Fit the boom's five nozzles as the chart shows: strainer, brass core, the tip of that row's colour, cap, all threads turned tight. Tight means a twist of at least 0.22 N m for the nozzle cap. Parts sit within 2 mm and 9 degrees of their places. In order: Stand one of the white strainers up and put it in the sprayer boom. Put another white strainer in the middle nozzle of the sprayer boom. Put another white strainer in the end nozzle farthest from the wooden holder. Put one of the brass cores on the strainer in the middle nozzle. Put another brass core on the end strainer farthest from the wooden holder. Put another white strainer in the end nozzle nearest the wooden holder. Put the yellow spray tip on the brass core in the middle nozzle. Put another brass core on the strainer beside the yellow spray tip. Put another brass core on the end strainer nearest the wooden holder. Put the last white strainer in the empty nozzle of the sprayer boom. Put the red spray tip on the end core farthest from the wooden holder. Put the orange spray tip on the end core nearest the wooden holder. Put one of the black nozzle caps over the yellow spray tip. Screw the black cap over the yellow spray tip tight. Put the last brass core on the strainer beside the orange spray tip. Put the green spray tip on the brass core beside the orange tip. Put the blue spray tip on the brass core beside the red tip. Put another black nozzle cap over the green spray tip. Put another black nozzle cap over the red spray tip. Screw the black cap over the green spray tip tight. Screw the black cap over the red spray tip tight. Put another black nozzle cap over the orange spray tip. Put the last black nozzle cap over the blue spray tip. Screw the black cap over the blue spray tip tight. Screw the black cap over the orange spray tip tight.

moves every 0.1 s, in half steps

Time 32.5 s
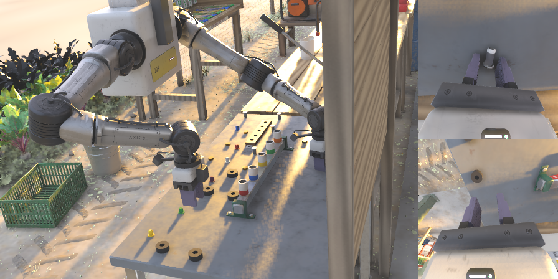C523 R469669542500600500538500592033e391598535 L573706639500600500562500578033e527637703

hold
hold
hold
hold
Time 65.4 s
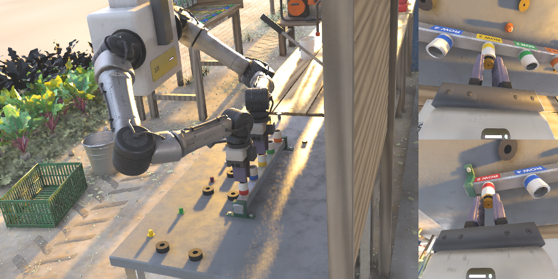C523 R503682588500600500538500593020e435628543 L521682632500600500538500593019e528641713

R498516501500500500510 L498516501500500500510
R502508499500500500509 L500508500
hold
hold
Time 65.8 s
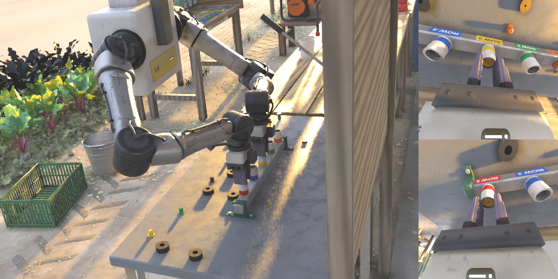C523 R503683588500600500538500593028e435629543 L521683632500600500538500593027e528642713

hold
L500500500
R497498499 L501498502
R487490495 L500490515
R473482490 L499482531500500500503e514492531
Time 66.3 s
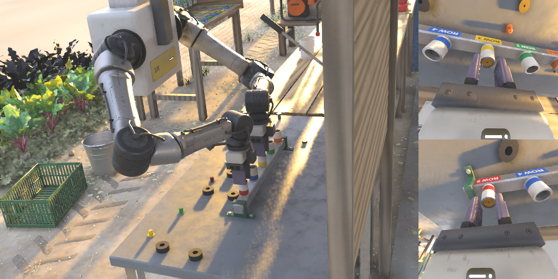C523 R502683588500600500538500593029e434628543 L521682633500600500538500593029e528642714

R450484483 L498486558
R430494477 L495494581
R411508473 L494500602
R404518469 L494504611
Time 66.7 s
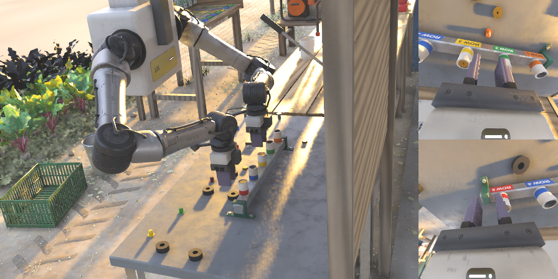C523 R489681584500600500538500593029e422622538 L520680648500600500538500593032e531643729

R404524467 L495508614
R404526467 L495512614
R402528468 L495514614e491488614
R402526468 L494516613
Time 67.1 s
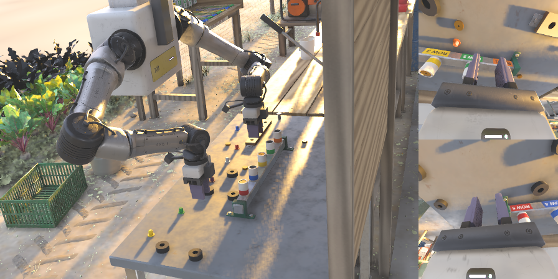C523 R468686577500600500538500593029e404612535 L519682672500600500538500593032e529642753

R405526466 L496516612
R405526466 L496516612
R404526467 L497516614
R404526469 L495516614
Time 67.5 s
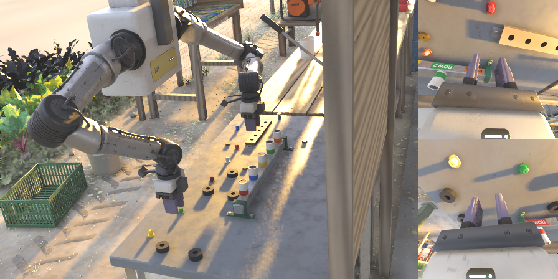C523 R449692570500600500538500593029e392598535 L519686695500600500538500593032e523637777

R416524470 L494516613
R429520475 L496516612
R450514481 L497514614
R466508489 L497514614e449426590
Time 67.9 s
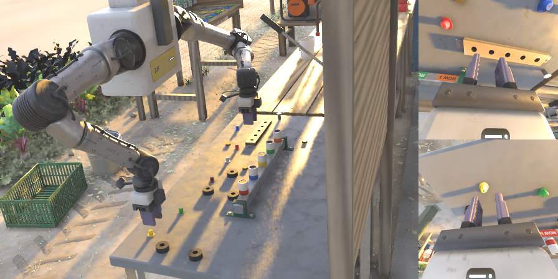C523 R434696565500600500538500593029e387589536 L518689716500600500538500593032e513626799

R484504494 L497516614
L496516612
L494516613
L494514613
